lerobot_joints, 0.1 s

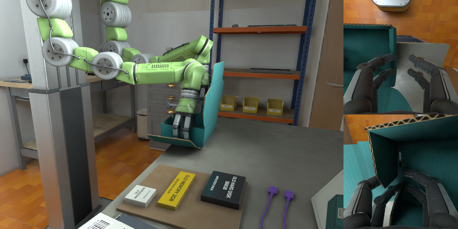R joints -20 8 54 31 25 -125 -29, 540 -113 866, -1 -34 -94, 0 94 -34, 15, tips 18 -19 146, 18 12 142, -18 13 142, -18 -3 146. L joints -8 0 58 53 58 -144 -24, 535 130 937, 1 -2 -100, -1 100 -2, 30, tips 18 24 147, 18 -22 146, -18 -22 146, -18 24 147. Torso joints 747. Base. Camera 806 -889 1189, -36 90 -27, 93 37 1
{"right_j1.pos": -19.9, "right_j2.pos": 7.8, "right_j3.pos": 54.4, "right_j4.pos": 30.8, "right_j5.pos": 25.0, "right_j6.pos": -124.5, "right_j7.pos": -28.5, "right_grip.pos": 12, "right_thumb_x.pos": 18.3, "right_thumb_y.pos": -19.4, "right_thumb_z.pos": 145.8, "right_index_x.pos": 18.4, "right_index_y.pos": 12.0, "right_index_z.pos": 142.4, "right_middle_x.pos": -18.4, "right_middle_y.pos": 12.8, "right_middle_z.pos": 141.9, "right_ring_x.pos": -18.4, "right_ring_y.pos": -2.6, "right_ring_z.pos": 145.8, "left_j1.pos": -7.9, "left_j2.pos": 0.1, "left_j3.pos": 58.4, "left_j4.pos": 53.1, "left_j5.pos": 58.1, "left_j6.pos": -144.1, "left_j7.pos": -24.1, "left_grip.pos": 24, "left_thumb_x.pos": 18.1, "left_thumb_y.pos": 24.3, "left_thumb_z.pos": 146.7, "left_index_x.pos": 18.4, "left_index_y.pos": -22.0, "left_index_z.pos": 145.8, "left_middle_x.pos": -18.4, "left_middle_y.pos": -21.9, "left_middle_z.pos": 146.2, "left_ring_x.pos": -18.4, "left_ring_y.pos": 24.1, "left_ring_z.pos": 146.7, "t1.pos": 747.1, "forward.pos": 0.0, "left.pos": 0.0, "turn_left.pos": 0.0}

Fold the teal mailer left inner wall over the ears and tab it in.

{"right_j1.pos": -19.2, "right_j2.pos": 6.9, "right_j3.pos": 54.4, "right_j4.pos": 31.1, "right_j5.pos": 25.1, "right_j6.pos": -124.6, "right_j7.pos": -30.1, "right_grip.pos": 19, "right_thumb_x.pos": 18.3, "right_thumb_y.pos": -19.2, "right_thumb_z.pos": 145.6, "right_index_x.pos": 18.4, "right_index_y.pos": 19.6, "right_index_z.pos": 145.4, "right_middle_x.pos": -18.4, "right_middle_y.pos": 20.3, "right_middle_z.pos": 145.8, "right_ring_x.pos": -18.4, "right_ring_y.pos": -4.1, "right_ring_z.pos": 145.3, "left_j1.pos": -8.4, "left_j2.pos": 0.7, "left_j3.pos": 55.9, "left_j4.pos": 53.5, "left_j5.pos": 55.6, "left_j6.pos": -142.4, "left_j7.pos": -25.1, "left_grip.pos": 30, "left_thumb_x.pos": 18.1, "left_thumb_y.pos": 23.8, "left_thumb_z.pos": 146.7, "left_index_x.pos": 18.4, "left_index_y.pos": -29.3, "left_index_z.pos": 149.6, "left_middle_x.pos": -18.4, "left_middle_y.pos": -29.7, "left_middle_z.pos": 148.9, "left_ring_x.pos": -18.4, "left_ring_y.pos": 24.4, "left_ring_z.pos": 146.7, "t1.pos": 745.2, "forward.pos": 0.0, "left.pos": 0.0, "turn_left.pos": 0.0}
